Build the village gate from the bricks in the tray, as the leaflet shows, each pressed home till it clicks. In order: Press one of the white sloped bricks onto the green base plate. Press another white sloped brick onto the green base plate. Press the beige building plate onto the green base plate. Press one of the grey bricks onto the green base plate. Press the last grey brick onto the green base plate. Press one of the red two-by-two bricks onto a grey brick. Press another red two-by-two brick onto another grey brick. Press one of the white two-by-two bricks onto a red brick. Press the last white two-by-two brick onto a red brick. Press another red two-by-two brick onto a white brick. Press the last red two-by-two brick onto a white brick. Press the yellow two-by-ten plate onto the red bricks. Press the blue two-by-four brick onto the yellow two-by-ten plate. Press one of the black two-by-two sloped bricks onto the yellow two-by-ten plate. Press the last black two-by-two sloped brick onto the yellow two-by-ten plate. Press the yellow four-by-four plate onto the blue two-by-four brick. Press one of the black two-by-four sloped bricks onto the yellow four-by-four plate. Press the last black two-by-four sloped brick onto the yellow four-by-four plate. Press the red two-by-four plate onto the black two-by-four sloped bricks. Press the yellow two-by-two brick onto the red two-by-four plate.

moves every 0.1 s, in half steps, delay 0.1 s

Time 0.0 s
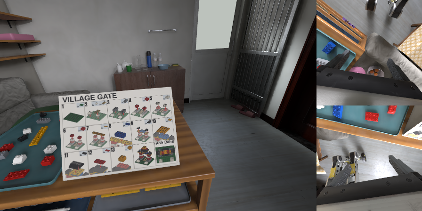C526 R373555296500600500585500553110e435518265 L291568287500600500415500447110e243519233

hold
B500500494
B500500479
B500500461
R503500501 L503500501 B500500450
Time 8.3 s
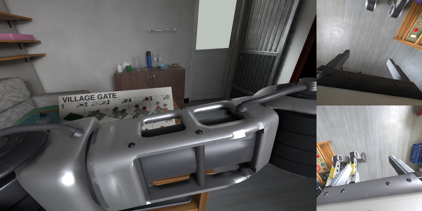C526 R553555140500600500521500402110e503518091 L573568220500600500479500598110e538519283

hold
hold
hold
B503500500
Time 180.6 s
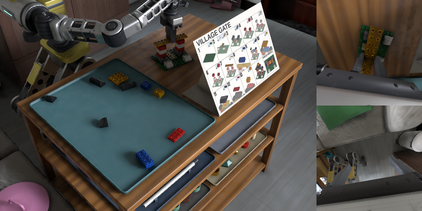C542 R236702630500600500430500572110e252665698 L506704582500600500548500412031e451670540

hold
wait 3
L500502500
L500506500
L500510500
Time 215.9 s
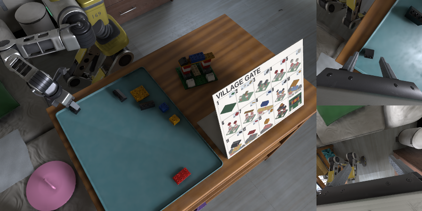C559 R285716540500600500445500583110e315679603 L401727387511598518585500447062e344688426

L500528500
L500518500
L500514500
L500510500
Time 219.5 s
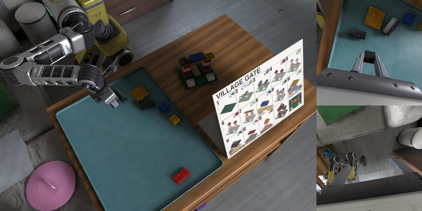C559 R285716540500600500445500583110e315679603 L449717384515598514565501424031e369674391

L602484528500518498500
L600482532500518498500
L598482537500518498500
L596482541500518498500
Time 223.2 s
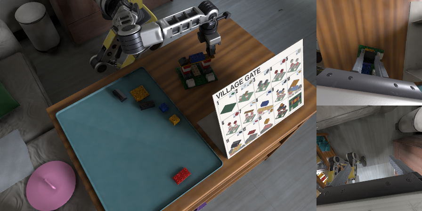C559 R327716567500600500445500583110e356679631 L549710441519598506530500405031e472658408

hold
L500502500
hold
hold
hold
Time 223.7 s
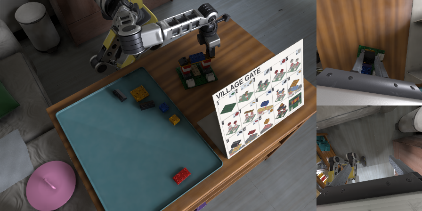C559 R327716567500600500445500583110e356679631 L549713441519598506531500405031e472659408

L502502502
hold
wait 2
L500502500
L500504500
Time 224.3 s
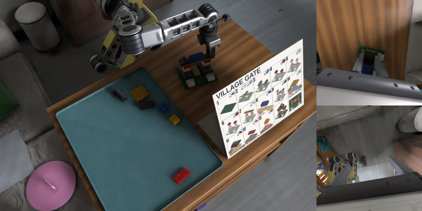C559 R327716567500600500445500583110e356679631 L549713441519598506531500405031e472659408

L500506500
L500510500
L500516500
L500522500
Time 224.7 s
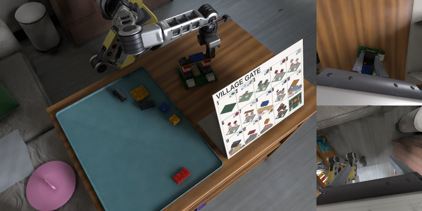C559 R327716567500600500445500583110e356679631 L549714441520598506530500405031e472659408

L500524500
hold
hold
L500520500
L500518500
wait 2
L500506500
L500496500500500500500
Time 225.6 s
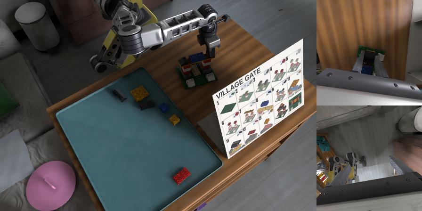C559 R327717567500600500445500583110e356679631 L549714441520598507530500405031e472659408

L500482500
L500470500
L500468500
L498472498
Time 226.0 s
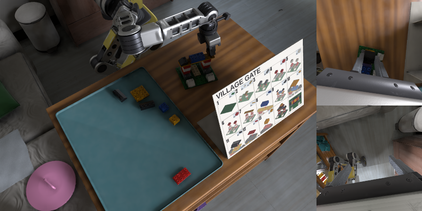C559 R327716567500600500445500583110e356679631 L549710441520598507530500405031e472658409

L488480497500500502500
L482488493498500502500
L486494495
hold
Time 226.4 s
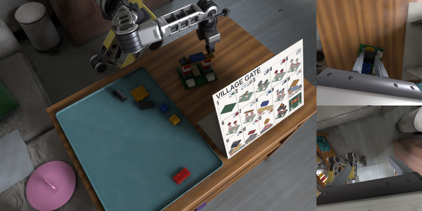C559 R327716567500600500445500583110e356679631 L547706440519598506530500405031e470657409

hold
hold
L510510503500498502500
L520520505
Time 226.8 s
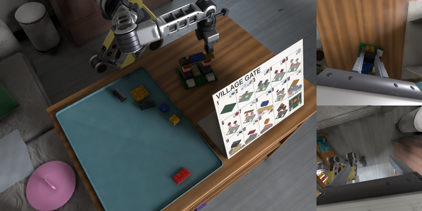C559 R327716567500600500445500583110e356679631 L547706440519598506530500405031e470657409

L516528505
L506528502
L500522500
L500516500
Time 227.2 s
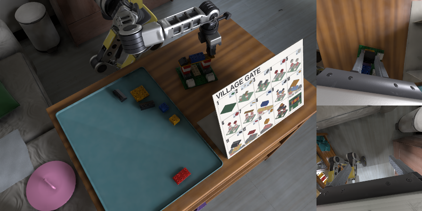C559 R327716567500600500445500583110e356679631 L549711441518598506531500405031e473658409

L500508500
hold
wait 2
L500504500
L500506500
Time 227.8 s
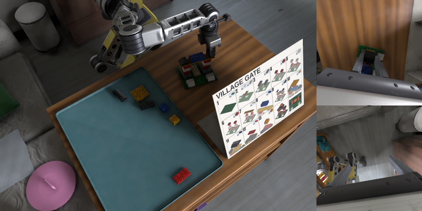C559 R327716567500600500445500583110e356679631 L549713441518598506531500405031e473658409

L500510500
L500510500
L500514500
L500522500
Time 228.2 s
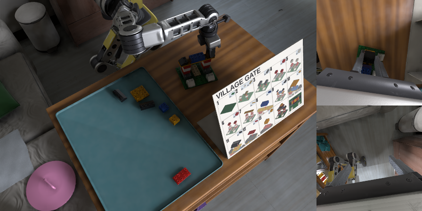C559 R327716567500600500445500583110e356679631 L549714441519598506531500405031e473659409

hold
hold
L500516500500500504500
hold
hold
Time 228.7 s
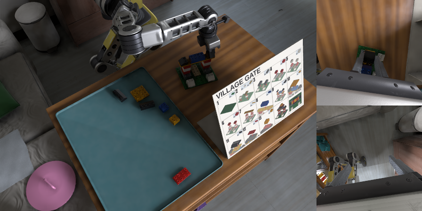C559 R327717567500600500445500583110e356679631 L549715441520598506531500405031e472659408

L500508500500500502500
L500502500500500500500
L500500500
L500500500500500500510
hold
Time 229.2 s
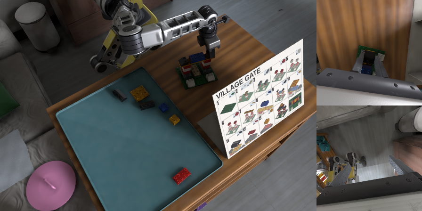C559 R327716567500600500445500583110e356679631 L549715441520598506531500405031e472659408

hold
hold
L498496500
L496478498500504500500
L489460491500508502500
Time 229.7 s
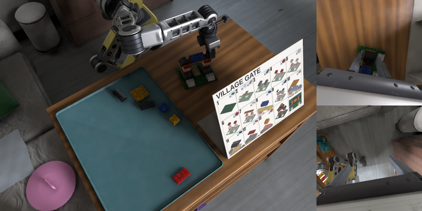C559 R327716567500600500445500583110e356679631 L549714441520598506531500405041e472659408

L468462470500520504500
L445476449500530504500
L431490440498536506500
L427498440498536506540
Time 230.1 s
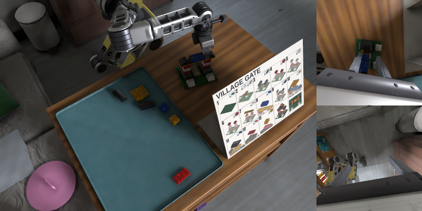C559 R327716567500600500445500583110e356679631 L541707433518598503515501401041e464655409

L427502444500536506540
L423502448500536506538
L421502450500538508500
L419502452500536508500
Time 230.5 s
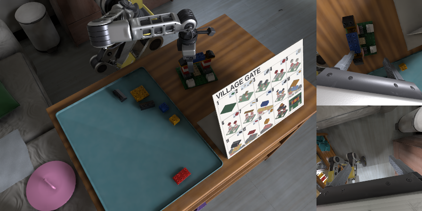C559 R327716567500600500445500583110e356679631 L525707422514599499488500401084e447652411

L417502457500536506500
L416502459502536506500
L414504463502536506500
L414510465502536506500
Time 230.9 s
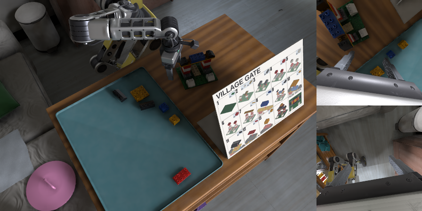C559 R327716567500600500445500583110e356679631 L507708412510599497461501408084e431651416

L414516469502536506500
L416524475502536506500
L419536482502536506500
L421544490504536506500
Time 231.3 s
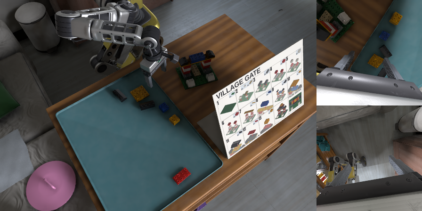C559 R327716567500600500445500583110e356679631 L489712406505600497438501421084e417652423

L426550498504536506500
L434552504504534506500
L448544505502526504500
L462532504502520502500
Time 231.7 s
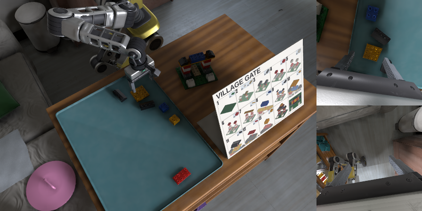C559 R327716567500600500445500583110e356679631 L474723406501600500420500439084e407656430

L480518503
hold
hold
hold
hold
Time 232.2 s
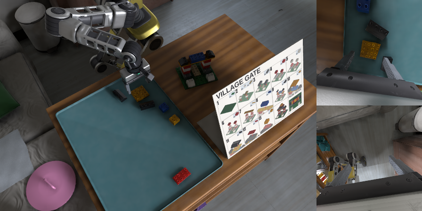C559 R327716567500600500445500583110e356679631 L470726407501600500417501445084e404657433

L500522496500500502500
L502542494
L502550496
L500546498
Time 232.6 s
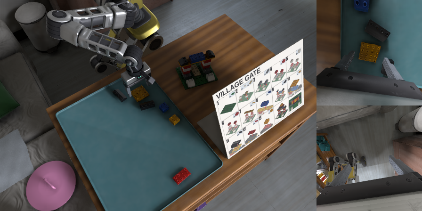C559 R327716567500600500445500583110e356679631 L470732406500600500417500445084e405659431

L500534500
L500520500
L500510500
L500506500
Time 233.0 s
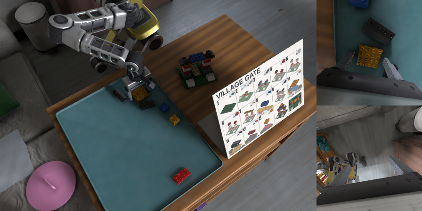C559 R327716567500600500445500583110e356679631 L470738406500600500417500445084e405662428

hold
hold
L500500500500500500460
L500500500500500500460
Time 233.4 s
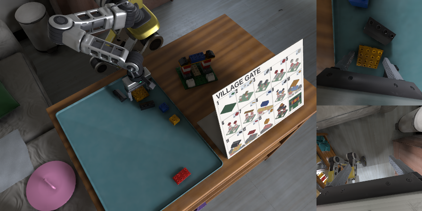C559 R327716567500600500445500583110e356679631 L470739406500600500417500445084e405663428

L500500500500500500460
L500500500500500500490
L500500500500500500490
L500500500500500500490
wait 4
L500476500
L502452502
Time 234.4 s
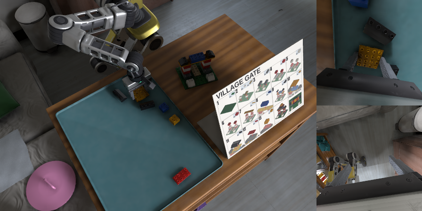C559 R327716567500600500445500583110e356679631 L470738406500600500417500445063e405663428

L512430507500502500500
L529422514500506500500
L553430525500508500500
L574444534500510500500
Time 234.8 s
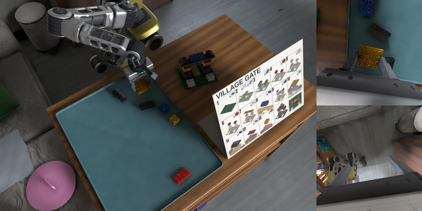C559 R327716567500600500445500583110e356679631 L475723408500600500415500447063e406656431

L586456539502512500500
L591464543502512500500
L591472543500510500500
L593474543500510498500
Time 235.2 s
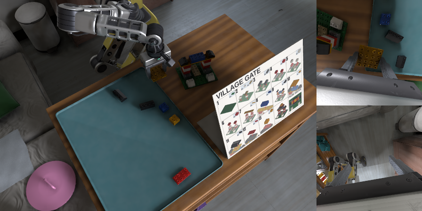C559 R327716567500600500445500583110e356679631 L493714416499600500411499454063e420647425

L593476543500510498500
L593476543500510498500
L593478543500510500500
L593478543502512500500
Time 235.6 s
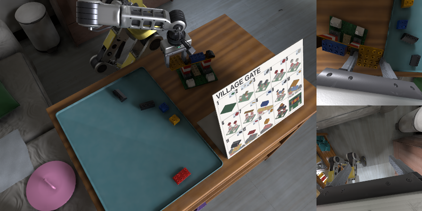C559 R327716567500600500445500583110e356679631 L512709426500600500408499461063e440640421

L586480541502510498500
L576480538500508498500
L560484529500506498500
L543490520500506498500
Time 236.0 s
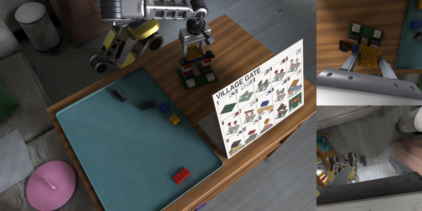C559 R327716567500600500445500583110e356679631 L530705434499600500405499467063e459636422

L523494509
hold
hold
hold
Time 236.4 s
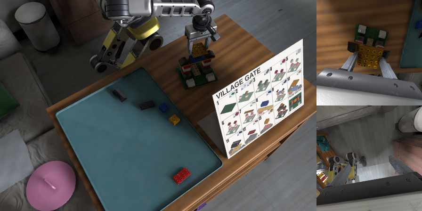C559 R327716567500600500445500583110e356679631 L534704436500600500405500469063e464635423

L500510500
L500520500500502500500
L500526500
L500528500
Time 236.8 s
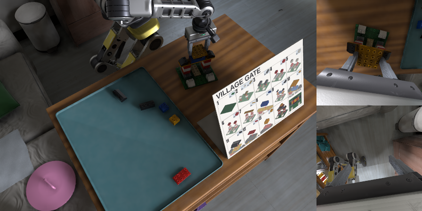C559 R327716567500600500445500583110e356679631 L534706436500600500405500470063e465636422

L500524500
L500518500
hold
hold
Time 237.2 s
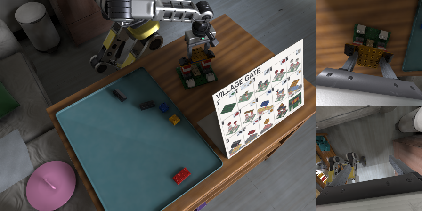C559 R327716567500600500445500583110e356679631 L534711436500600500405500470063e466636422

hold
L500502500
L500506500
L500508500
L500508500
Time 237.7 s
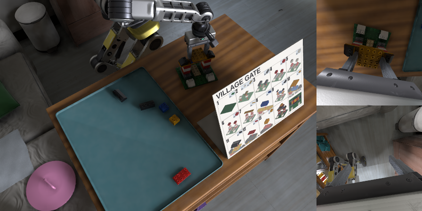C559 R327716567500600500445500583110e356679631 L534712436500600500405500470063e466637422

L500512500
L500518500
L500524500
L500530500
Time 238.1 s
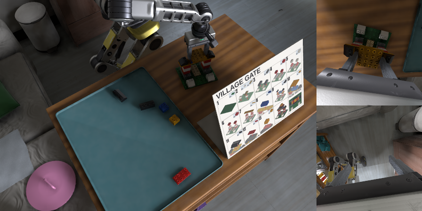C559 R327717567500600500445500583110e356679631 L534712436501600500405501470063e466637421

hold
hold
hold
L500512500
L500502500
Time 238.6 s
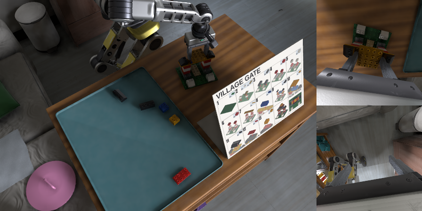C559 R327717567500600500445500583110e356679631 L534713436501600500405500470063e467637421

L500500500
L500500500500500500510
hold
hold
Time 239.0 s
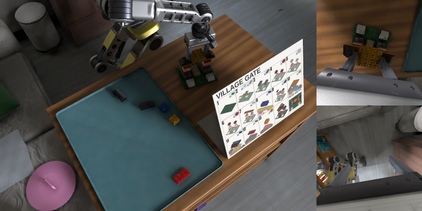C559 R327716567500600500445500583110e356679631 L534713436500600500405500470073e466637422

hold
L500494500
L500474500
L494454494
L466458474
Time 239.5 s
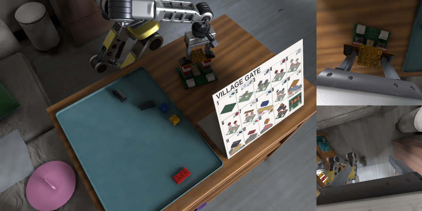C559 R327716567500600500445500583110e356679631 L534711436500600500405500470073e466636422

L439476449
L420504434e415516487
L416524431500500502521e415522487
L416536431e419524492
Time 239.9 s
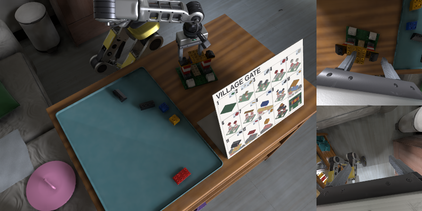C559 R327716567500600500445500583110e356679631 L523705427501600500405501470073e452637421

L416538433
L416540433
L418540430
L418540430
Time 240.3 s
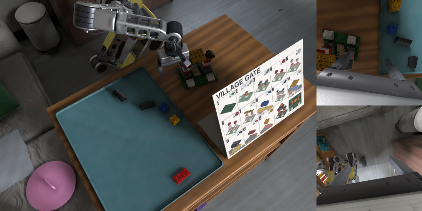C559 R327716567500600500445500583110e356678631 L505713412500600500405500470094e435642420

L418538432
L422536436498502502500
L429532442
L443526453
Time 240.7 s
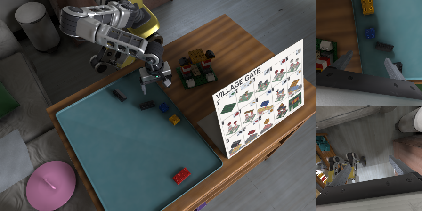C559 R327716567500600500445500583110e356678631 L488722398500600500404500471094e422649422

L458518466500500500500
L479510481
hold
L500500500
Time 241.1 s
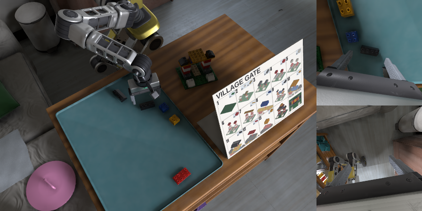C559 R327716567500600500445500583110e356678631 L479726390500600500404500471094e417653423

hold
L500504500
L502522498
L504544498
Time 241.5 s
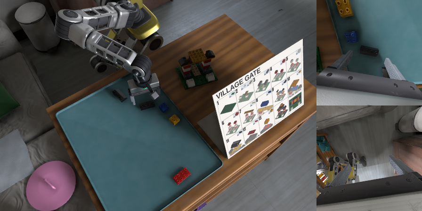C559 R327716567500600500445500583110e356678631 L479727390500600500404500471094e417653423

L502550498
L500542500
L500528500
L500518500
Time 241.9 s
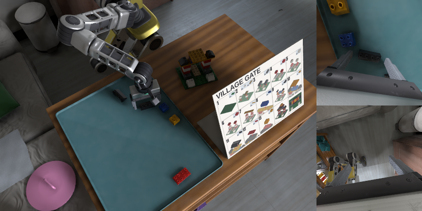C559 R327716567500600500445500583110e356678631 L479736390500600500404500471094e418656420

L500510500
L500506500
hold
L500502500
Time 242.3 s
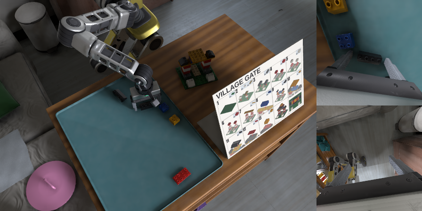C559 R327716567500600500445500583110e356678631 L479738390500600500404500471094e418657419

L500500500500500500460
L500500500500500500460
L500500500500500500460
L500500500500500500490
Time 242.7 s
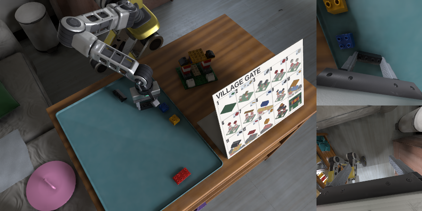C559 R327716567500600500445500583110e356678631 L479738390500600500404500471063e418657419

L500500500500500500490
L500500500500500500490
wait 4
L500476500
L502450502
L513428511
L527420525
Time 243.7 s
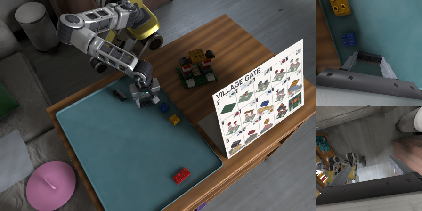C559 R327716567500600500445500583110e356678631 L479731390500600500404500471063e418655421

L546428543
L561442559
L572456566500498500500
L576464568
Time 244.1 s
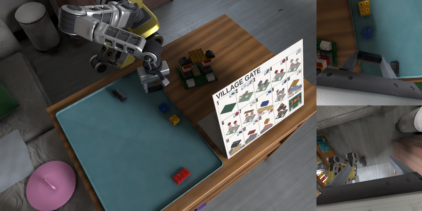C559 R327716567500600500445500583110e356679631 L490717400500600499404499471063e422648423

L576468570
L578472570
L578474570
L578474570
